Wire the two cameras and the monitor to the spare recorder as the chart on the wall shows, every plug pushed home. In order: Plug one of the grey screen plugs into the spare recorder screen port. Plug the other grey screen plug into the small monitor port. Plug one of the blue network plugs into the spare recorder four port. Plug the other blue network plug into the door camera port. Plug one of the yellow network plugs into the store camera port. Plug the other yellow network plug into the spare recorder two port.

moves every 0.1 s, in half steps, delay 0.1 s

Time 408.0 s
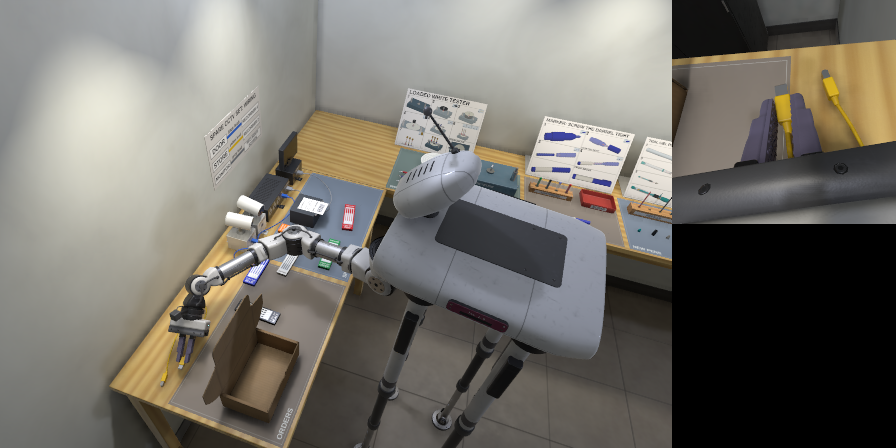C544 R399802402486560421401499517014e479768503

R545428601501534497500e589428596
R548438606502536499500
R551448611500538500500
R554458617499540498500
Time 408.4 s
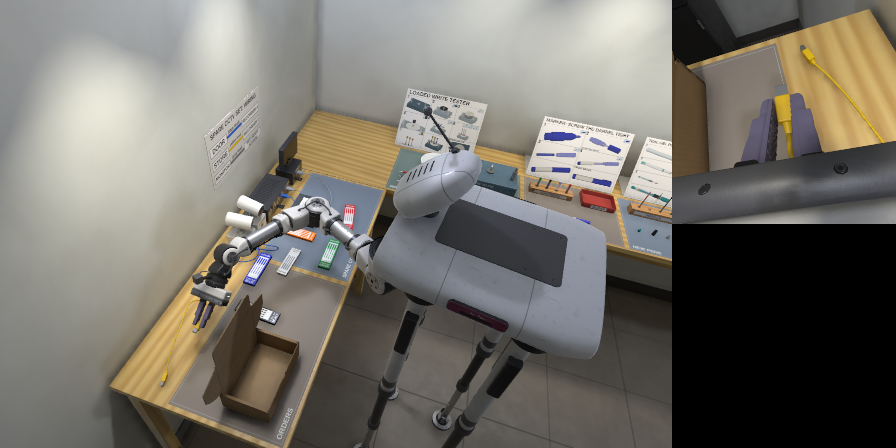C544 R408786424466560428409499542014e497753524

R557468617499542498500
R558476619500544500500
R558484619500546500500
R561488620502546499500
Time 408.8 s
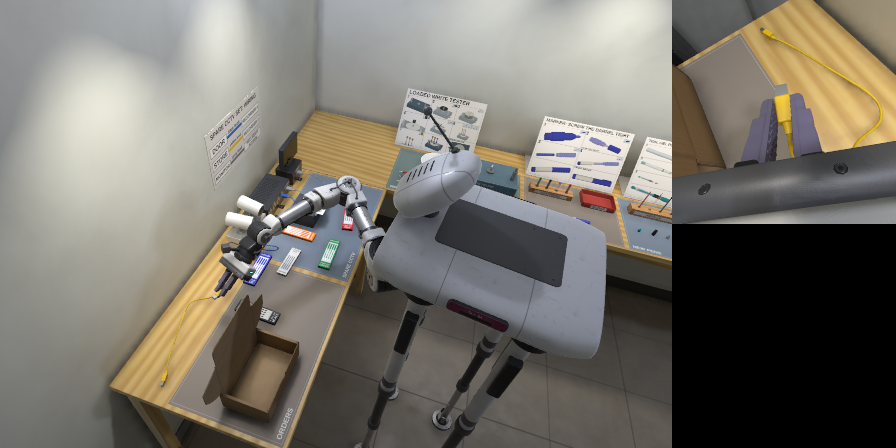C544 R421779449445560441427500568014e525739536

R561492620502546499500
R561498620500546500500e627454491
R559502621500546500500e622498494
R558506624500546500500e615518491
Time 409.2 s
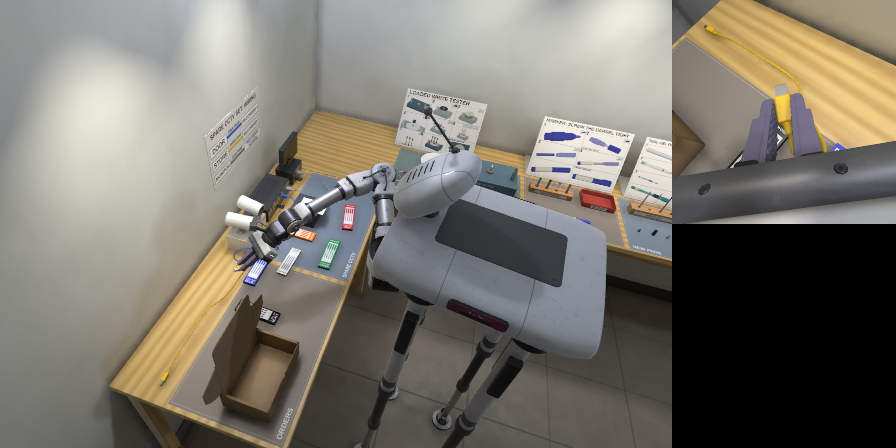C544 R434777475429560464454500589014e554725537

R556510625500544500500e607516484
R554514624499544498500e595514480
R550520626499544498500e578522480
R546526626500542500500e568528481
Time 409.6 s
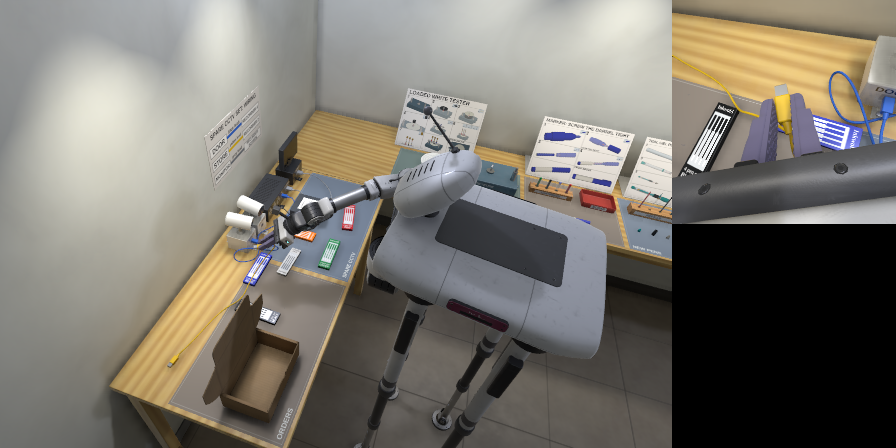C544 R446779501421560489486500599014e578729534

R539536626502538499500
R531548621502534499500
R520554613500530500500
R510556605500528500500e506556506
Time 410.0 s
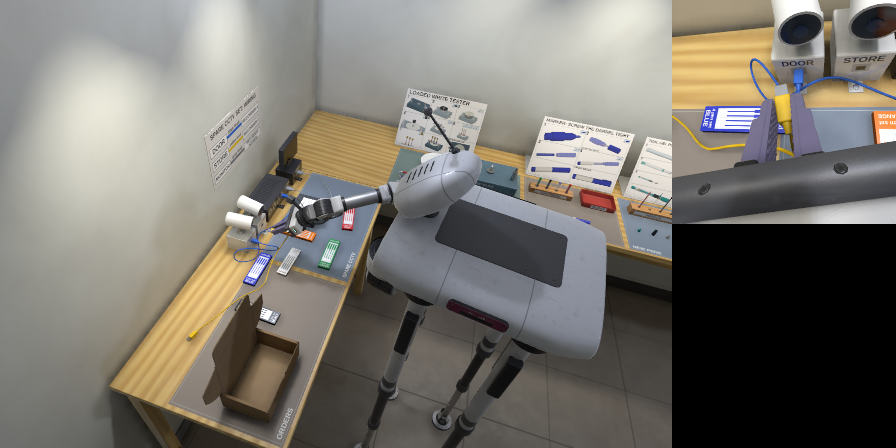C544 R455786528421560511515500599014e589737531

R496558588502522499500e488552512
R482558568502516499500e472556516
R469554546e464554518
R462548529500504500500
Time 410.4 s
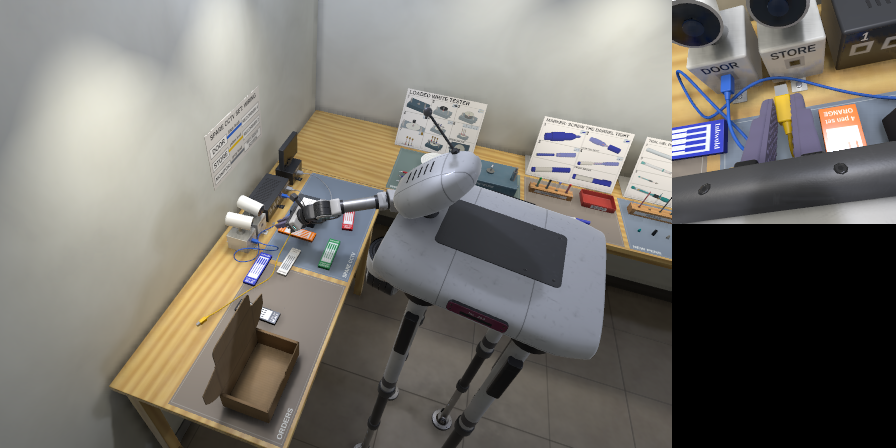C544 R454799547424560524530500595014e588749533

R464540518
R473528513503502501500e473526509
R485514506
R494504501500500500500
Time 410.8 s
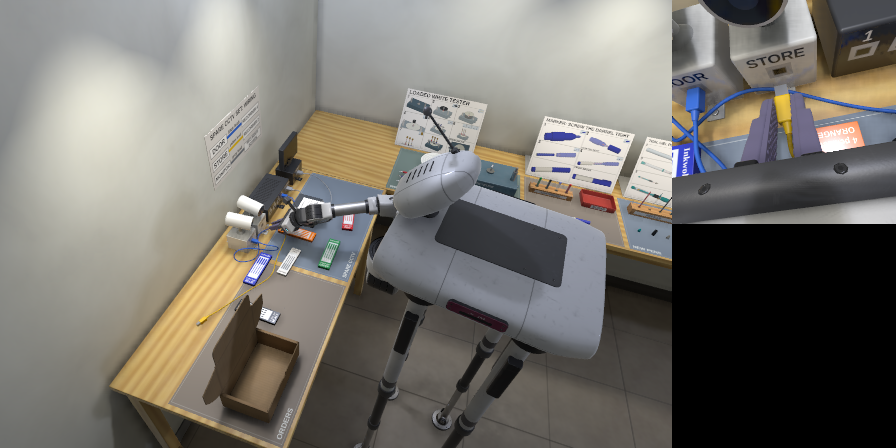C544 R447807552425560526532500595014e580757536

R500500500
hold
hold
hold
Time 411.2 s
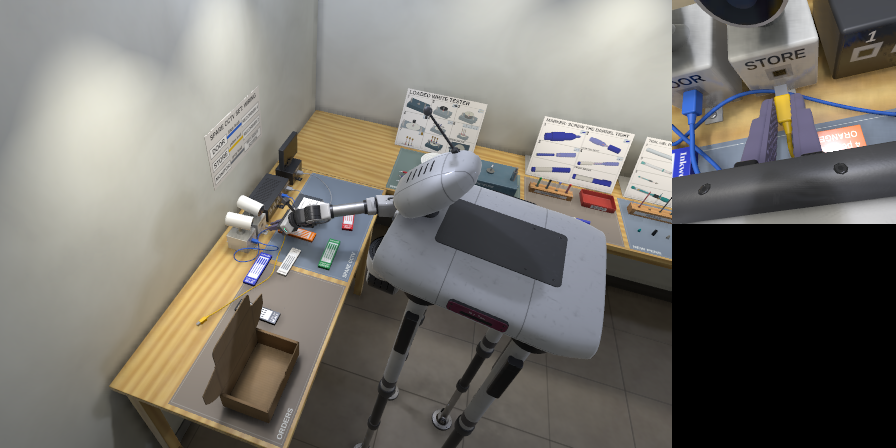C544 R447808552425560526533500595014e580757536

R493500504502500499500
R485500506503500498500
R483500507502500496500
R487500505
R490498503
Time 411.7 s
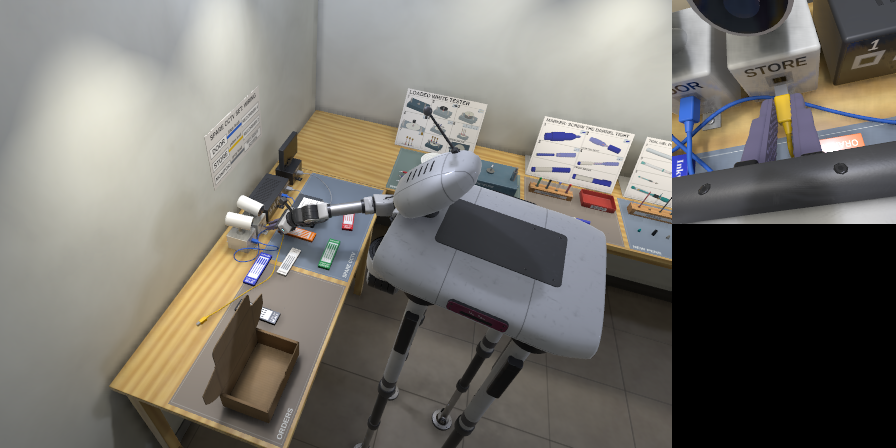C544 R444808553426561527532498595014e577757537

R490500503
R488500503
R486500504
R482500506501500502500
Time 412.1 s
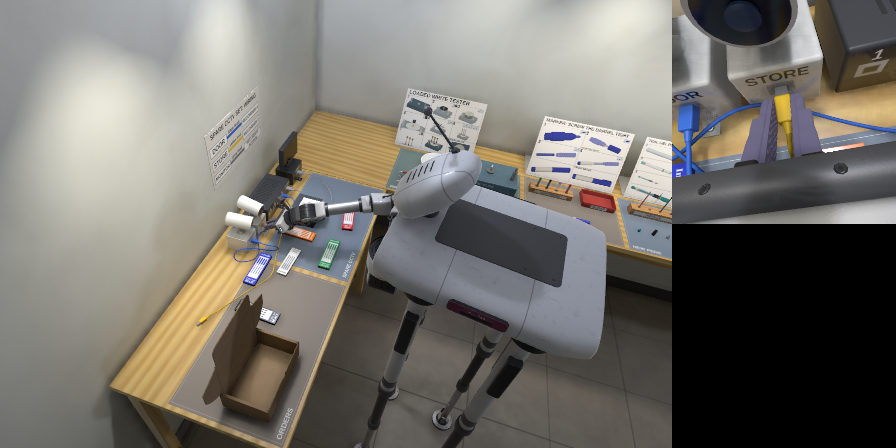C544 R442808554426561527532498595014e574757538

R481500507
R481500507
R479500508
R489500504
